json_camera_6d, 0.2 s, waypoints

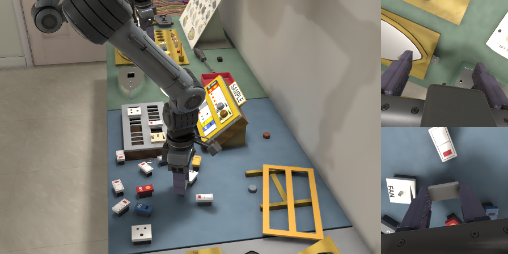R -23 146 1135, 0 84 54, -18 53 -83, 43. L -175 -379 1776, 6 75 66, 35 60 -71, 94. Base. Camera 789, 0 -84 -54
{"right": {"position": [-0.023, 0.146, 1.135], "rotation": [0.984, 0.093, -0.150, -0.177, 0.531, -0.829], "gripper": 0.043}, "left": {"position": [-0.175, -0.379, 1.776], "rotation": [0.933, -0.279, 0.225, 0.353, 0.604, -0.715], "gripper": 0.094}, "base": [0.000, 0.000, 0.000]}

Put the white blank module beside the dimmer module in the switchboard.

{"right": {"position": [-0.044, 0.108, 1.151], "rotation": [0.939, 0.191, -0.287, -0.345, 0.505, -0.791], "gripper": 0.031}, "left": {"position": [-0.175, -0.380, 1.776], "rotation": [0.933, -0.279, 0.225, 0.353, 0.604, -0.714], "gripper": 0.094}, "base": [0.000, 0.000, 0.000]}
